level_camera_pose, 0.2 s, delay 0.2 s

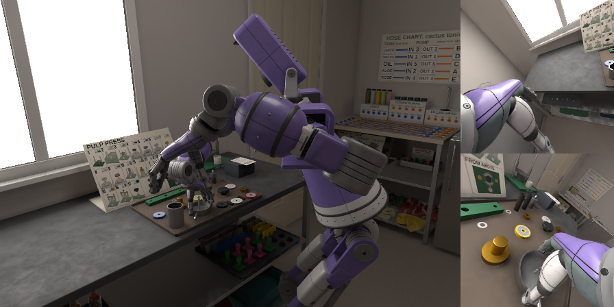R -146 587 1206, 0 100 0, 54 0 84, 83, tips 15 -2 125, 21 95 125, 4 96 125, -12 92 121. L -120 289 710, 0 100 0, 100 0 -10, 96, tips 15 12 123, 21 -106 124, 4 -106 125, -13 -107 122. Base. Camera 611, -1 29 96, 100 3 0
R464647552500600500554500584083t500500500i500500500m500500500r500500500 L470572428500600500600500490096t500500500i500500500m500500500r500500500 B500500500

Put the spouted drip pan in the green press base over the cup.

R464642552500600500554500584068t500523501i499485501m500492500r500496500
